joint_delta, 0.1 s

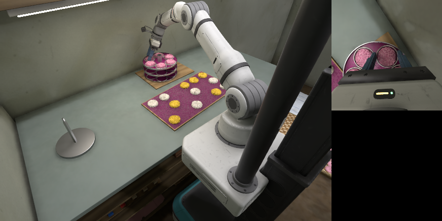R joints 13 60 54 28 62 93, 806 -79 923, 21 37 -90, 88 -48 1, 61. Torso joints 500. Base. Camera -183 499 1469, 61 -42 -67, -60 -80 -4

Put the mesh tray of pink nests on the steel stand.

R500495498498506504500
